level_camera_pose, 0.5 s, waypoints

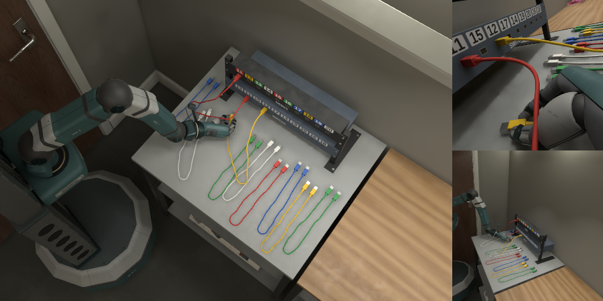R -5 1668 824, 46 53 72, 84 0 -54, 1, tips 16 35 125, 16 58 126, 6 44 68. Base. Camera 2480, -1 92 38, 100 1 0
R499917456546553572584500446001t500500500i500500500m500500500 B500500500

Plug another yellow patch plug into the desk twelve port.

R500910448549552569581500442000t500512497i502488496m500500495
